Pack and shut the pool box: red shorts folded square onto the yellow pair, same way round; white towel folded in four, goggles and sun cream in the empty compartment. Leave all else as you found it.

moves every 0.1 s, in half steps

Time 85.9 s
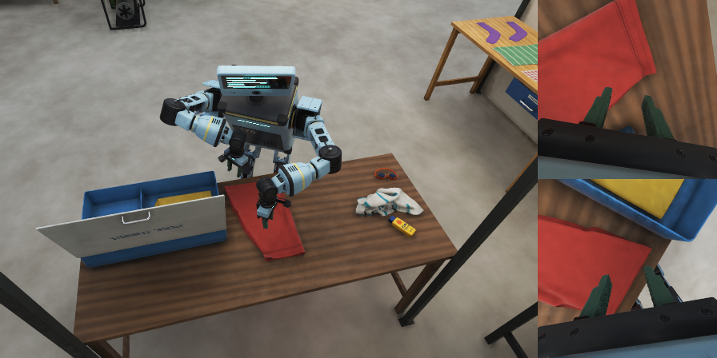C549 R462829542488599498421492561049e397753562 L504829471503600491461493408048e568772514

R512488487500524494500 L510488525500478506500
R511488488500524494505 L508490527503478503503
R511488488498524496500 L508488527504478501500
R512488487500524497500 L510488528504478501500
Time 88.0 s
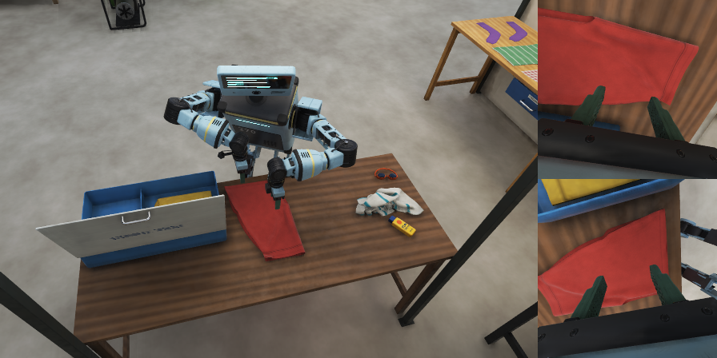C549 R472822531500600500476500597065e402750561 L511822495500600500524500403064e584769520

R501512482500482500500 L515512511500518500500e517500508
R502516477500478500500 L516516512499522501500
R502516477500478500500 L516516512500522500500
R502516477500478500500 L515514511500520500500
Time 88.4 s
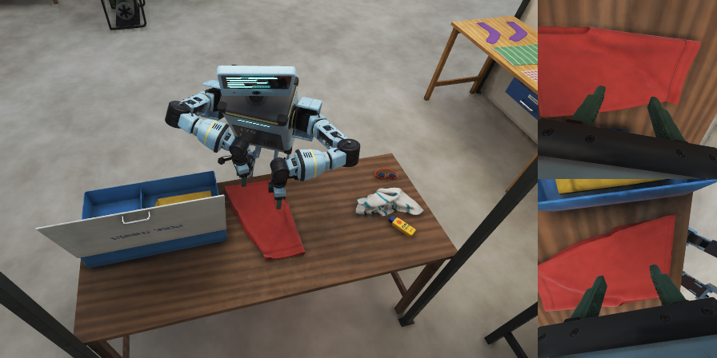C549 R472825527500600500462500592065e403754559 L514825497500600499510499400064e588770521

R501514479499480499500 L513516512500520500500
R502516480499480499500 L513516512500522500500
R502516480500478500500 L513516512500522500500
R502516480500478500500 L513516512500522503500
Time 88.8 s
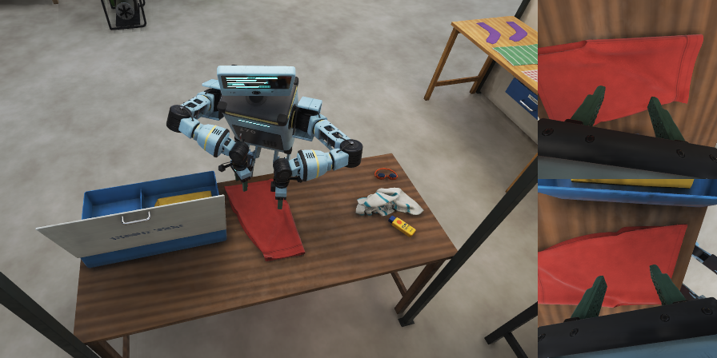C549 R472829523501600500447500585065e404758557 L517829500500600499494499400064e591772523

R502516480499480499500 L513516512500520503500
R501516482499480499500 L515516511500520500500
R501516482500478500500e508510494 L512516511500522500500
R502516483500478500500 L512516511500522500500
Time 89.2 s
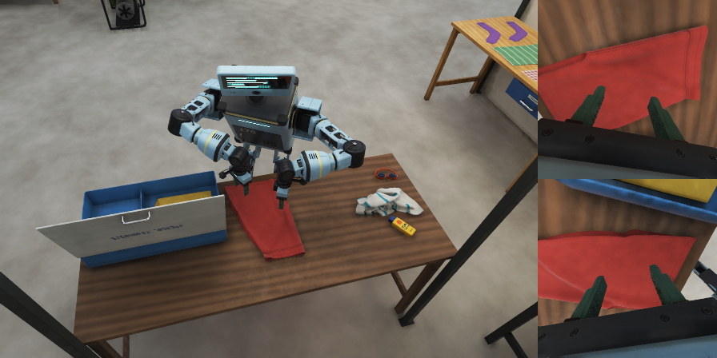C549 R472832518502600500434501576065e405762555 L520832502498600499478499403064e595774524

R502516483500478500500 L512516511500522500500
R501516484499480499500 L512516511500520500500
R501516484499480499500 L509518511500520500500
R501516484500478500500 L509518511499522501500
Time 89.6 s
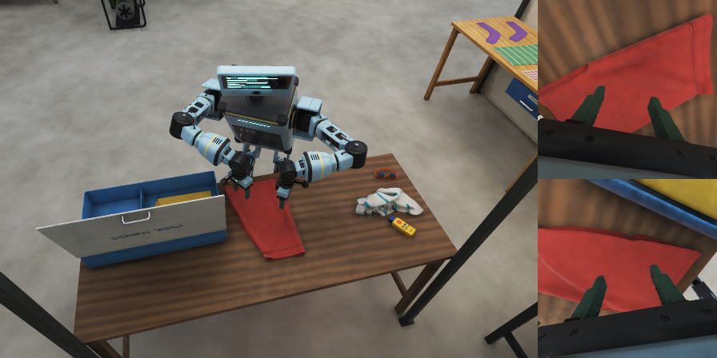C549 R473836515502600500423502564065e406765554 L522836505498600499463499407064e598776526

R501518484500478500500 L510518509499522501500e512502508
R502518486499480499500 L510516509500520500500
R501518484499480499500 L507516510500520500500
R499518486500478500500 L506518511500522500500
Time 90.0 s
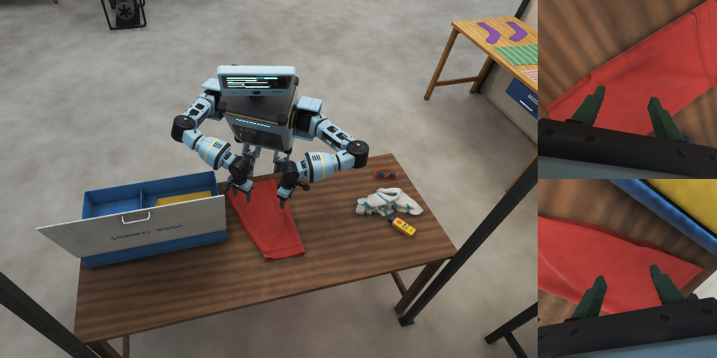C549 R473839512503600500414503551065e407769552 L524840507498600499448498414064e600777527

R501518487500478500500 L506518508500522500500
R502518489500480500500 L506518508500520500500
R501518487500480500497 L505518510501520501500
R501516487499478499500 L505516510499522501500
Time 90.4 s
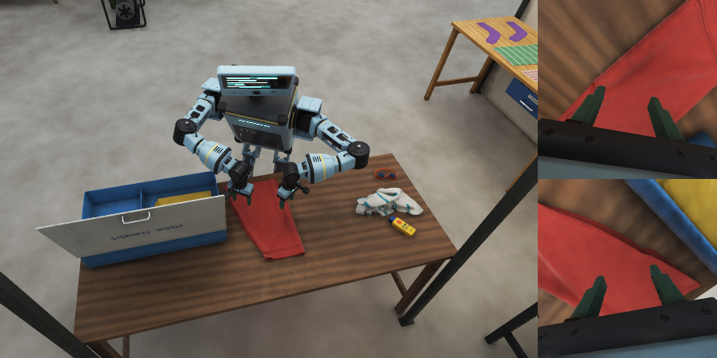C549 R473843509503600501407502537064e409773551 L526844509497600500435498424064e601780528

R501516490499478499497 L506516508499522501497
R501516490499480499500 L505516510500520500500
R501516487499480499500 L505516510500520500500
R501516487500478500500 L505516510499522501500
